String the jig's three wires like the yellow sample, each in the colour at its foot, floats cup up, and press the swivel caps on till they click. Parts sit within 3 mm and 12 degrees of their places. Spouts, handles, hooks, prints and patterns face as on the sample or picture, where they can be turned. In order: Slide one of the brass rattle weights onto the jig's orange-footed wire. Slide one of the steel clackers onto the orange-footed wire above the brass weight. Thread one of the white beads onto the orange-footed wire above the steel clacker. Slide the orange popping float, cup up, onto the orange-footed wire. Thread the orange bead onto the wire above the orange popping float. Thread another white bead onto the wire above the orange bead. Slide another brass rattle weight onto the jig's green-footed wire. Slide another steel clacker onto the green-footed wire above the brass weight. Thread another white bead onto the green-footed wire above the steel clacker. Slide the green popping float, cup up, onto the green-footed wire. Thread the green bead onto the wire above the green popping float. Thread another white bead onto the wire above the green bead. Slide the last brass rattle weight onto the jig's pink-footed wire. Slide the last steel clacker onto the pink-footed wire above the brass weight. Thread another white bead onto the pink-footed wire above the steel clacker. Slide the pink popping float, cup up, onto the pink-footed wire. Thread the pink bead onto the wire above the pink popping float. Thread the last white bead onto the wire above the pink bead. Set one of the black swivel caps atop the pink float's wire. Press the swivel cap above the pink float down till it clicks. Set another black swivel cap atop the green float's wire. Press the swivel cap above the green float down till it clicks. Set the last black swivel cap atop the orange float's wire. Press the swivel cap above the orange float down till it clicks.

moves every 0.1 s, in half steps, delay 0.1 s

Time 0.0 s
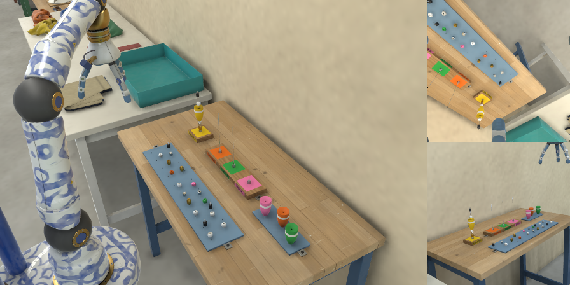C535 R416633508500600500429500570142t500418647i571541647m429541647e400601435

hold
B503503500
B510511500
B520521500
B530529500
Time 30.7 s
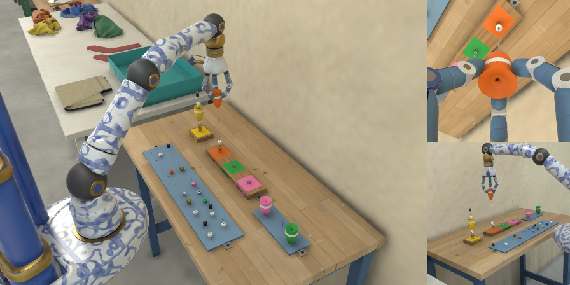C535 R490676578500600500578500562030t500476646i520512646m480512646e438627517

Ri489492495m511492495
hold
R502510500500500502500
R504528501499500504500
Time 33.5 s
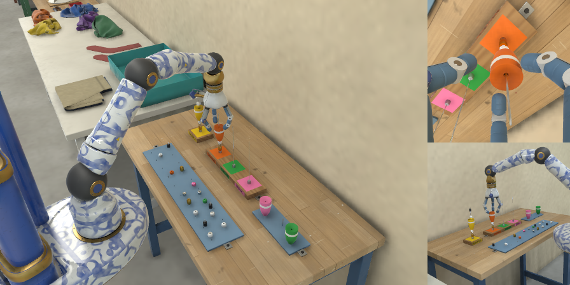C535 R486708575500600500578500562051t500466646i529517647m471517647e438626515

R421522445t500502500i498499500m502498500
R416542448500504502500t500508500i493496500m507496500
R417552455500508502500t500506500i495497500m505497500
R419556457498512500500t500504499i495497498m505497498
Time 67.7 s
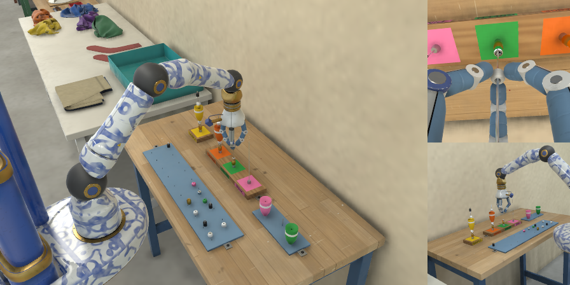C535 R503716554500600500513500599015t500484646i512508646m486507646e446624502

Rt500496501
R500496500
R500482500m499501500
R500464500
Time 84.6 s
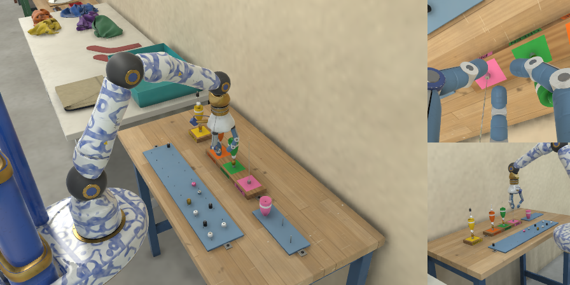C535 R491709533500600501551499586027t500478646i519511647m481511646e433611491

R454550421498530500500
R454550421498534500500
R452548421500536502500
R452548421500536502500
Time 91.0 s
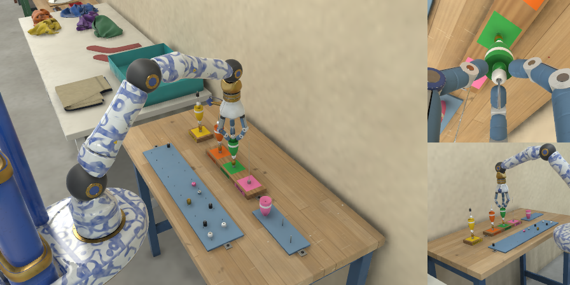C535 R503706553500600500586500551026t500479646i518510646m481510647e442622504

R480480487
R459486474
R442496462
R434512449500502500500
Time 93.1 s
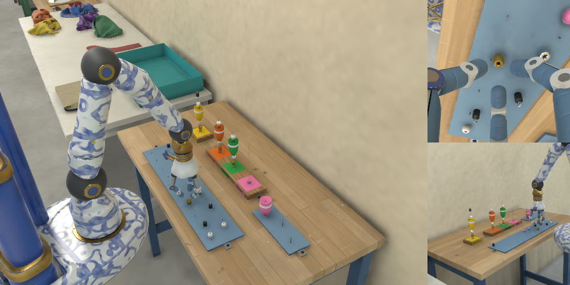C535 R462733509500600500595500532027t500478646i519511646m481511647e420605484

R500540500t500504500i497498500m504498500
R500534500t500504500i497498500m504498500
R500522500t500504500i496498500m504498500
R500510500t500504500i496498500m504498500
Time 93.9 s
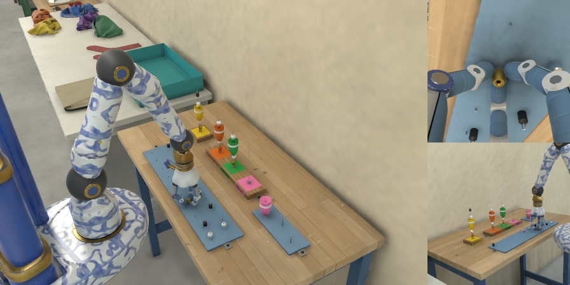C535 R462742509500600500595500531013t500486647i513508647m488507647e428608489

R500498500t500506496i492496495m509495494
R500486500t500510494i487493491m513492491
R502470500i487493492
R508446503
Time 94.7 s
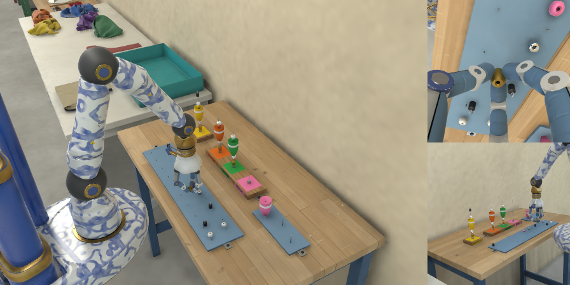C535 R466727510500600500595499531010t500487646i511506646m489506646e418604483

R567428527
R569430527
R571432528
R571432528
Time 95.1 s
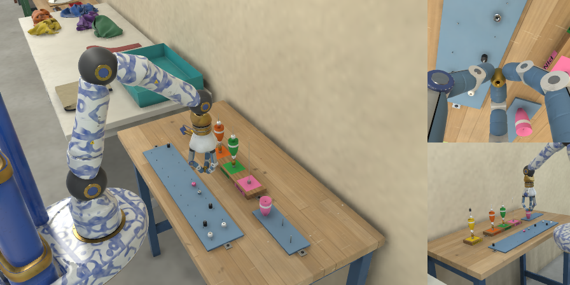C535 R480711516500600500595500531010t500487646i511506646m489506646e420604483

R571432528
R571436528
R575442530
R582452533
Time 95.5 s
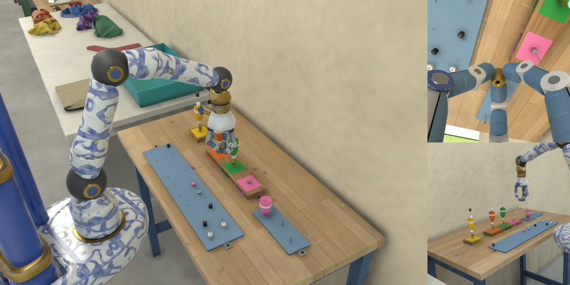C535 R496696522500600500595500531010t500487646i511506646m489506646e427607487

R584466533
R569482527
R550494519
R527500510
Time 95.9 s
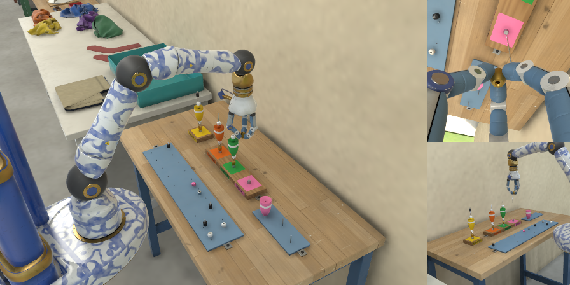C535 R512688528500600500595500531010t500487646i511506646m489506646e439615493

hold
hold
hold
R500514500
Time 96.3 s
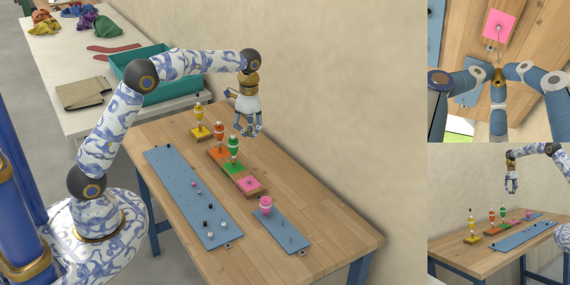C535 R516688529500600500595500531010t500487646i511506646m489506646e442618494

R502526498i488494493m512491492
R502528498
R500524498
R498524500
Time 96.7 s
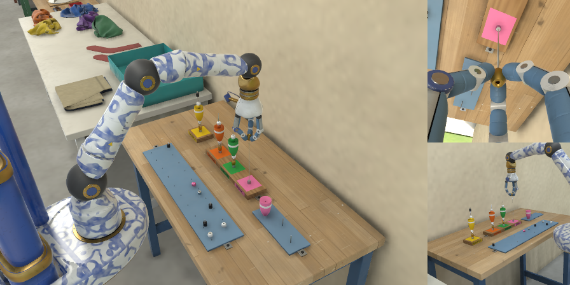C535 R516692529500600500595500531010t500487646i511506646m489506646e443618495

R500528500
R500540500e511506495
R500554500e512508498
R500568498
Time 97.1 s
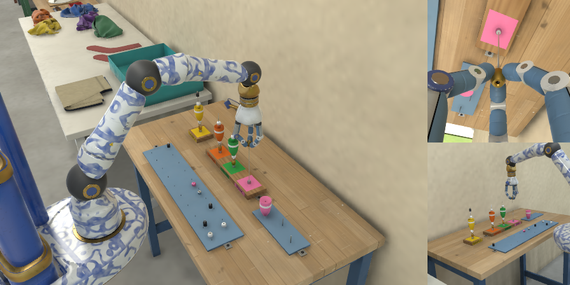C535 R516699529500600500595500531010t500487646i511507646m489505646e444619495

R500574500t500507496i492496495m510494494
R500556500t500503499i497498499m503498498
R500534500t500499500i501500500m499500500
R498514500t500499500i501501500m499500500
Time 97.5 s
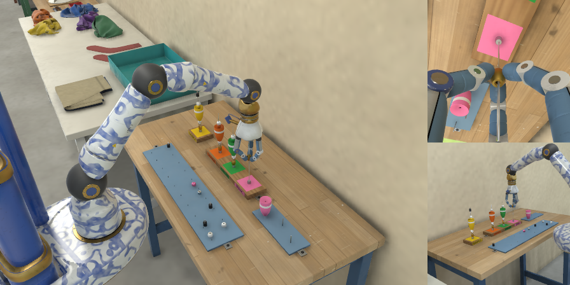C535 R516714529500600500595500531010t500486646i511507646m488506646e447622496

R500504500t500498500i501501500m499501500
Rt500498500i502501500m498501500
Rt500494500i505503500m494504500
Ri505503500
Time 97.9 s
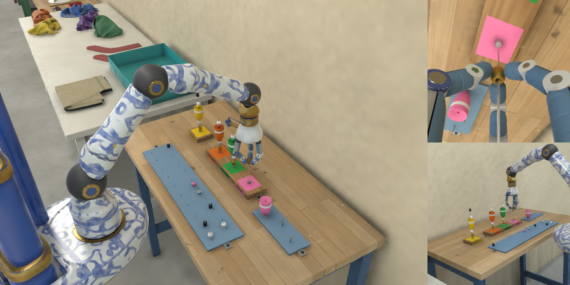C535 R516716529500600500595500531014t500484646i513508646m487507647e448622496

hold
R498500500i503501501
R486498496
R471498490
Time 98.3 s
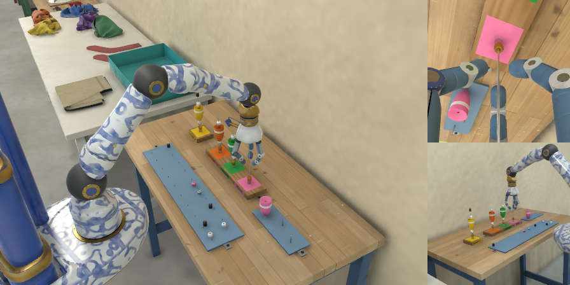C535 R516716529500600500595500531026t500479646i518510646m481510647e448622496

R450500483
R432504479i499500499m501500499
R418514479i499500500m501500500
R412526480500502502500
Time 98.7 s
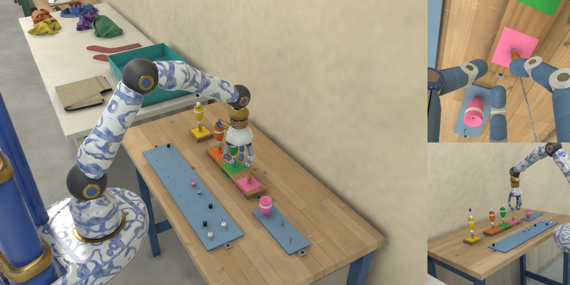C535 R508716527501600500595499531027t500478646i519511647m481510647e440616493

R411538486500504502500t500501500
R415546489500506502500
R414548491500506502500
R416548491500506502500
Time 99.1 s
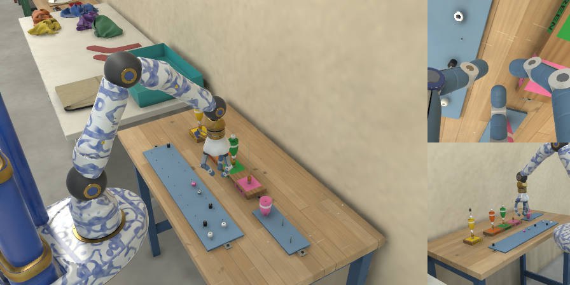C535 R487724523500600500596500529026t500479646i518511647m482510647e431610491

R434536493500504500500
R454526494500504500500
R476514497
R492504499
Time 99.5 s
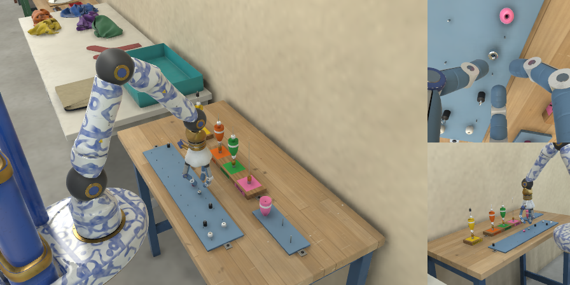C535 R472732521501600500597499525025t500479646i518511647m482510647e427608491

hold
hold
R500518498
R500538498t500502501i497498500m503498500
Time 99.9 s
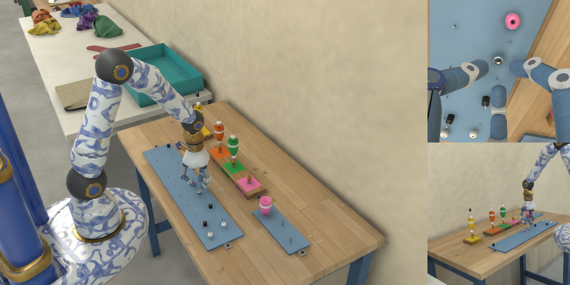C535 R471733521500600500597500525025t500479646i518511647m482510647e427608491

R502542500t500504501i495497500m505497500
R500536500t500505500m505497500
R500524498t500506500i495497500m505497500
R500512500t500506500i495497500m505497500
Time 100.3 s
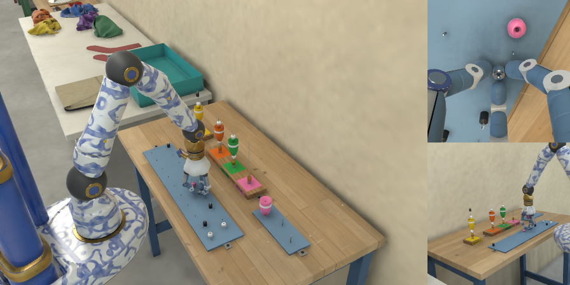C535 R471742521500600500597500525016t500484647i514508647m486508647e432612495

R500504500t500505500i495497500m505497500
Ri497498500
Rt500504497i494497496m506497496
Rt500509495i489494493m511494493
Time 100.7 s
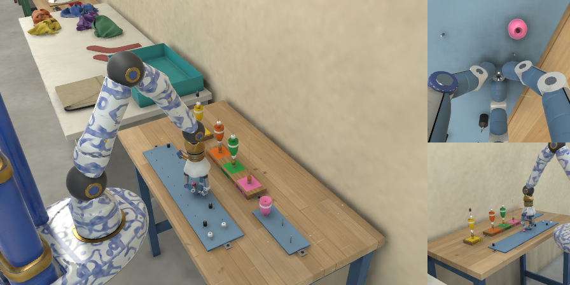C535 R471742521500600500597500525009t500487648i511506648m489506648e433612495

R500500500t500512493i485492490m514492490
R500486500i487492492m514492492
R502468500500498500500t500511495
R506444501500490500500t500510495m513492492
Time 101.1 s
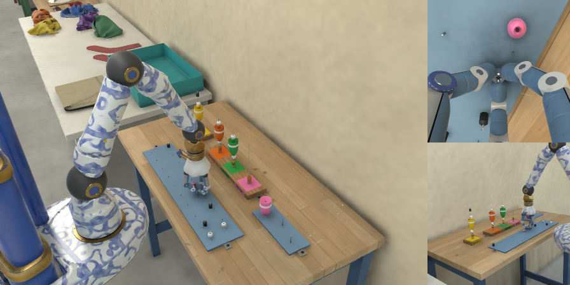C535 R471740521500600500597500525007t500488646i510506646m490506646e432612495

R516424504500482500500i487493492
R531414506500474500500
R549412509500470500500
R559414512498466502500
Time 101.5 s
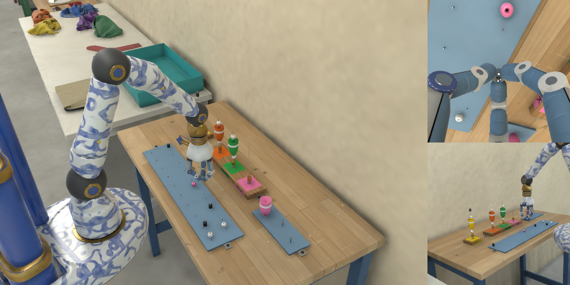C535 R476724522501600501592499540007t500488646i510506646m490506646e425607489

R563416512498464502500
R565418513500462500500
R565420513500462500500
R567422513500462500500
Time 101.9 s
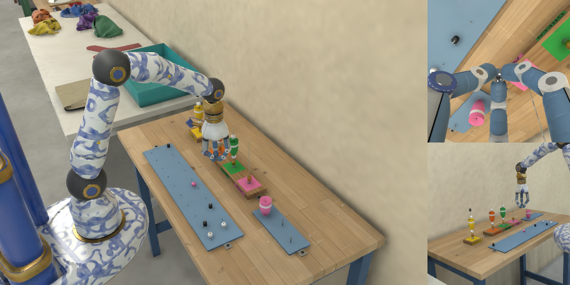C535 R490705524500600500578500563007t500488646i510506646m490506646e426607486

R573426514500462500500
R583438515500464500500
R588452518500468500500
R575474516500472500500
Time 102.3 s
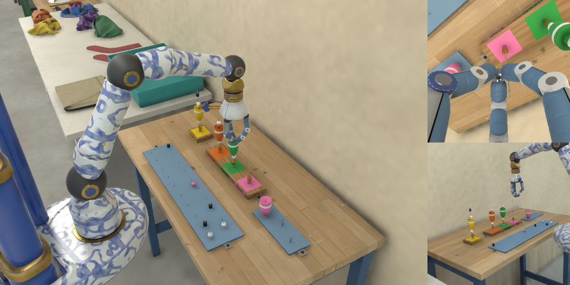C535 R504692527500600500560500580007t500488646i510506646m490506646e434611488

R553492511500476498500
R528500504500486498500
R510502501
hold
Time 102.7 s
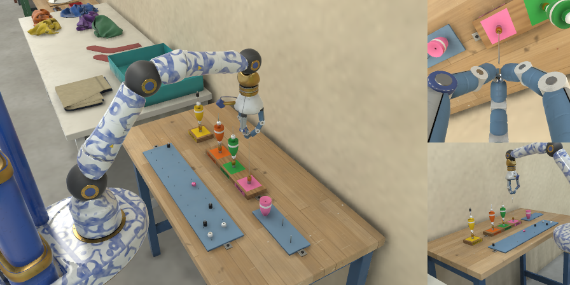C535 R516688529500600500546500589007t500488646i510506646m490506646e444618491

hold
R500514500
R500526500
R500526500
R500522500
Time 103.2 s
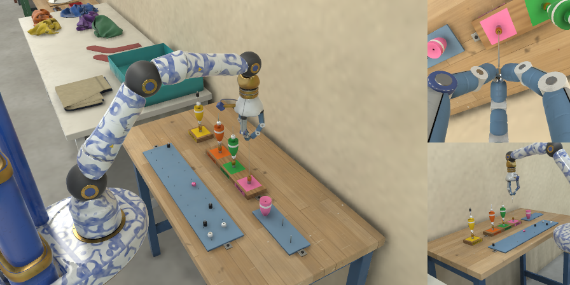C535 R516691529500600500546500589007t500488646i510506646m490506646e444618491

R500524500
R500528500
R500540500i488493493m513491492
R500554500
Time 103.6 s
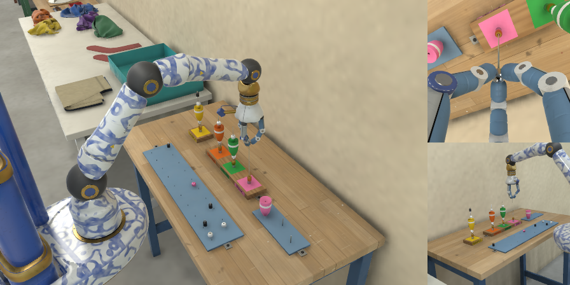C535 R516697529500600500546500589007t500488646i510506646m490506646e445619492

R500568500
R500572500t500508496i491495495m510493494
R500554500t500503498i497498498m504498498
R500534500t500499500i501500500m500501500
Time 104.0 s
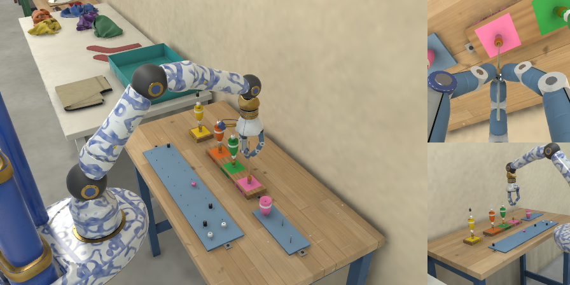C535 R516711529500600500546500589007t500488646i510506646m489505646e448621493

R500516500t500499500i501501500m499501500
Rt500498500i501501500m498501500
Rt500498500i502501500m498501500
Rt500495500i505503500m495502500
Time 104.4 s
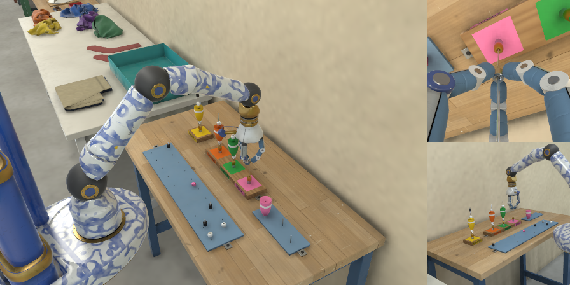C535 R516716529500600500546500589011t500486647i512507647m488507647e449622494

Rt500494500i506503500m494503500
Rt500495500
R498498498
R494498487m499501500
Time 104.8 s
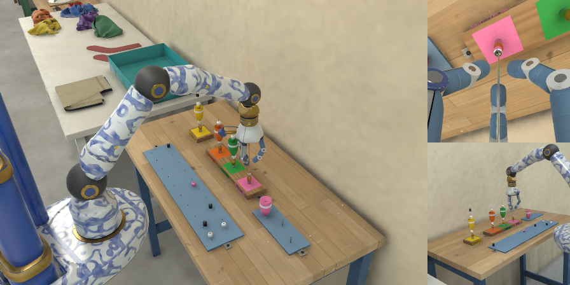C535 R516716529500600500546500589023t500480647i517510646m483509647e449622494

R485498474
R476500454
R470502437t500499500i501501500m499501500
R465510427
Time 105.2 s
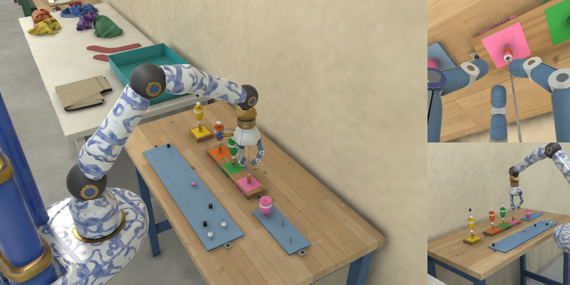C535 R513715525500600500546500589025t500479647i518510647m482510647e446619490

R462520422t500499500
R462528422
R462534422
R464538423
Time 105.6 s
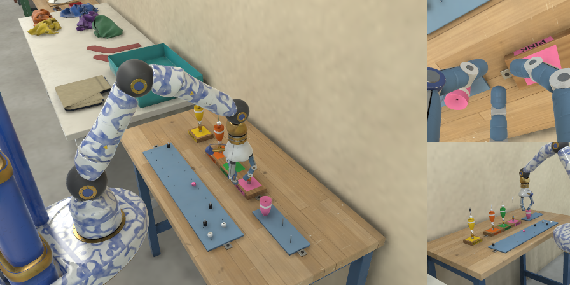C535 R506719509500600500546500589027t500478647i519511647m481511647e440613483

R466538423
R466538423
R466536425
R473528442
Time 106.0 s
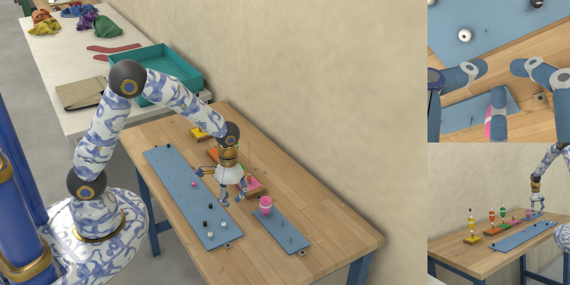C535 R498727492500600500546500589028t500478647i519511647m481511647e437611477

R481520459
R490510481
hold
R500500500
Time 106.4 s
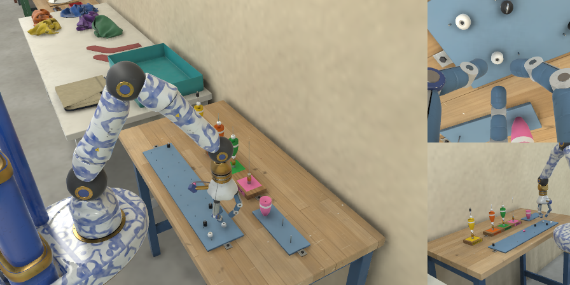C535 R492733481500600500546500589028t500478647i519511647m481511647e437610474

hold
R500502500
R498518500
R498536498t500503500i498499500m503498500
R498542498t500505500i496497500m505497500
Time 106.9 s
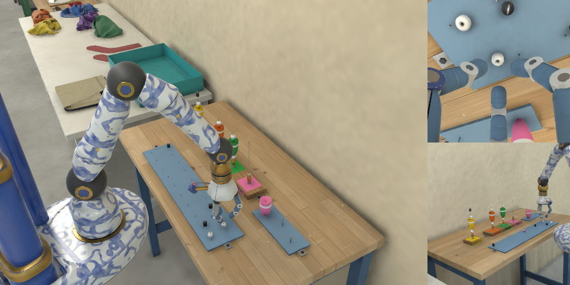C535 R492734481500600500546500589028t500478647i519511647m481511647e438611474

R500536500t500505500
R500522500t500505500i496497500m505497500
R500512500t500505500i495498500m505497500
Rt500505500i495498500m505497500
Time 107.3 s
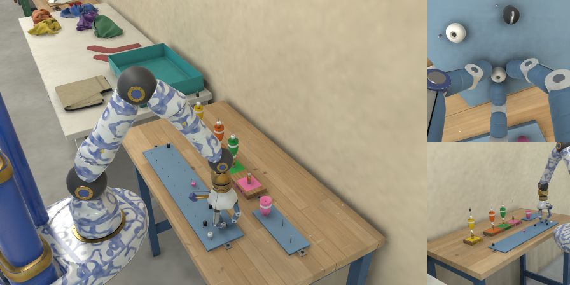C535 R492742481500600500546500589018t500483647i515509647m485509647e443614474

Rt500503500i495498500m503498500
Rt500503498i495497497m506497497
Rt500507496i490494494m511494494
R500500500t500511494i487492491m515492490
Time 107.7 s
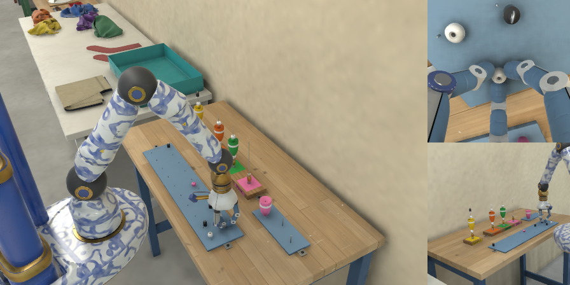C535 R492742481500600500546500589012t500486647i512507648m487507648e444614474

R500488500m514492491
R500470502
R503448506500498500500
R506430515i488494493
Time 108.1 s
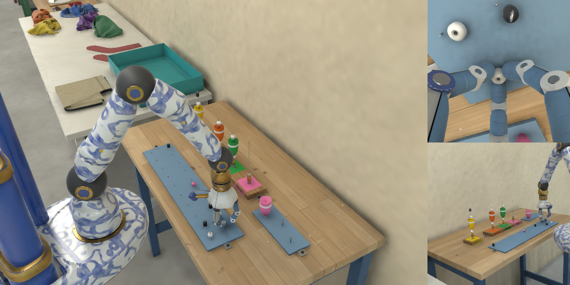C535 R492739481500600500546500589010t500487646i512506646m489506646e442613474

R514422530500494500500
R522422545500492500500
R527424556500490500500
R528428560500488500500
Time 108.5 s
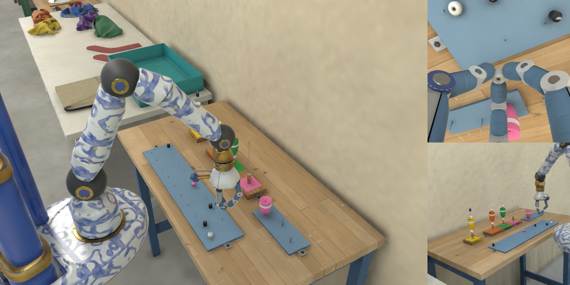C535 R495723487500600500543500590010t500487646i512506646m489506646e433608475

R530430563500488502500
R530432563502488502500
R530432563502486500500
R530432563500486500500
